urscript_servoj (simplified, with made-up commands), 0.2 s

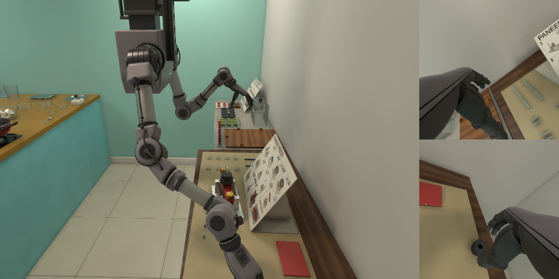R joints 6 36 54 17 -34 37, 420 -665 69, 0 0 -100, 72 -69 0, 53, tips 15 13 124, 24 81 125, 5 81 125, -11 40 66, -27 37 60. L joints 7 3 131 3 -101 2, 449 280 335, 0 0 -100, -100 0 0, 96, tips 15 12 123, 26 -105 124, 5 -106 125, -16 -106 122, -40 -102 103. Torso joints 683. Base. Camera 330 -1190 788, -4 91 -41, 100 5 0
right: servoj([0.1039, 0.6312, 0.9449, 0.2940, -0.6015, 0.6413])
right: rq_move(113)
right: set_thumb([0.015, 0.013, 0.124])
right: set_index([0.024, 0.081, 0.125])
right: set_middle([0.005, 0.081, 0.125])
right: set_ring([-0.011, 0.040, 0.066])
right: set_little([-0.027, 0.037, 0.060])
left: servoj([0.1308, 0.0565, 2.2816, 0.0502, -1.7657, 0.0377])
left: rq_move(0)
left: set_thumb([0.015, 0.012, 0.123])
left: set_index([0.026, -0.105, 0.124])
left: set_middle([0.005, -0.106, 0.125])
left: set_ring([-0.016, -0.106, 0.122])
left: set_little([-0.040, -0.102, 0.103])
set_torso([0.683])
set_base([0.000, 0.000, 0.0000])

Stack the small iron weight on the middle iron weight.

right: servoj([0.1426, 0.6068, 0.8612, 0.2809, -0.5451, 0.6163])
right: set_ring([-0.011, 0.040, 0.067])
right: set_little([-0.027, 0.038, 0.059])
set_base([0.000, 0.000, 0.0001])
